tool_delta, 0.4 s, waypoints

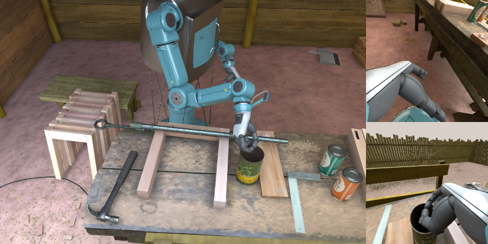R 242 772 666, 47 76 -44, -68 0 -74, 0, tips 18 36 106, 19 54 108, 6 44 68. L 240 948 1217, -41 67 -63, -89 -43 12, 96, tips 15 12 123, 21 -106 124, 4 -106 125. Camera 931, 0 69 72, 100 0 0

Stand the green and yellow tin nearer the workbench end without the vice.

R497528503500500500514t499490500i498513500m500500506
